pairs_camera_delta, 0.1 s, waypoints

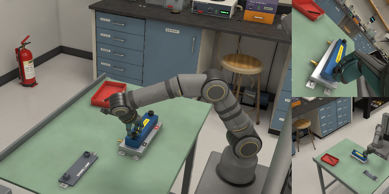R -47 143 1263, -6 86 50, 60 -37 71, 18, tips 13 22 104, 18 53 105, 3 52 105. Base. Camera 842, 5 -86 -50

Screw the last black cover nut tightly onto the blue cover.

position x=+0 y=+0 z=+0 rotation rx=-0.8 ry=+17.9 rz=+9.7 grip=-15 thumb thumb_x=+0 thumb_y=+9 thumb_z=-2 index index_x=-1 index_y=-4 index_z=+0 middle middle_x=+1 middle_y=-3 middle_z=-2 | base forward=+0 left=+0 turn_left=+0.0
